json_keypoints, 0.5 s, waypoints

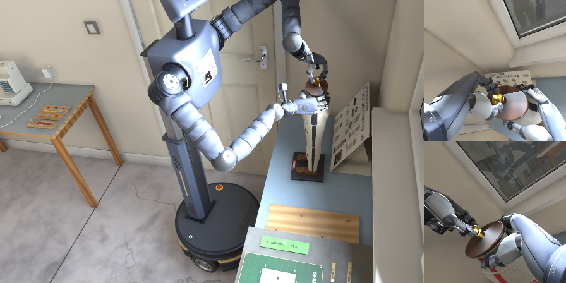R 509 190 480, 4 98 -20, 100 -4 0, 85, tips 15 -4 125, 21 95 126, 4 96 125, -12 100 121, -28 105 101. L 506 210 540, 0 0 -100, -70 -72 0, 22, tips 16 -29 124, 24 -66 125, 6 -66 125, -10 -43 56, -22 -41 52. Base. Camera 831 -1106 1477, -42 61 -68, 88 44 -15
{"right": {"points": [504.2, 72.6, 504.5, 457.1, 192.4, 480.2, 561.8, 187.7, 480.4], "thumb": [15.4, -4.2, 124.5], "index": [21.1, 94.9, 125.6], "middle": [4.1, 96.3, 125.2], "ring": [-12.3, 100.2, 121.4], "little": [-28.1, 105.2, 101.1]}, "left": {"points": [506.2, 210.4, 660.1, 491.2, 195.1, 540.1, 520.6, 225.5, 540.0], "thumb": [15.6, -29.0, 123.8], "index": [23.6, -66.3, 125.2], "middle": [6.4, -66.2, 124.6], "ring": [-10.1, -42.6, 56.2], "little": [-21.7, -41.5, 51.6]}, "base": [0.0, 0.0, 0.000]}

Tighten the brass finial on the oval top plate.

{"right": {"points": [504.0, 72.8, 504.3, 464.2, 192.2, 480.2, 554.0, 188.3, 480.1], "thumb": [16.0, 27.8, 124.6], "index": [21.0, 77.2, 126.5], "middle": [4.7, 87.4, 125.2], "ring": [-12.4, 93.5, 122.3]}, "left": {"points": [505.1, 211.2, 660.0, 492.0, 214.4, 540.0, 518.6, 208.2, 540.0], "thumb": [15.6, -39.1, 121.8], "index": [22.9, -61.1, 124.1], "middle": [6.4, -61.2, 123.7], "ring": [-10.2, -43.2, 55.9], "little": [-21.3, -41.5, 51.5]}}
